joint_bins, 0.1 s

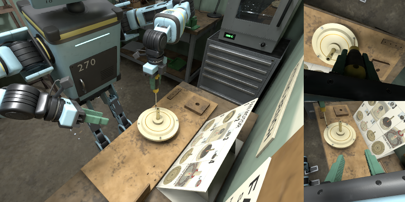R joints 138 71 -119 123 -61 38 -52, 447 -202 289, 34 70 -63, 93 -15 34, 46. L joints 124 31 -102 113 -76 82 -93, 403 105 222, 0 1 -100, -14 99 1, 32. Torso joints 484. Base. Camera 807 -335 694, -50 51 -69, 73 69 -2

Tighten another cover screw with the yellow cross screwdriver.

128 128 128 128 128 128 128 108 130 128 126 129 129 125 169 1 128 128 128 128
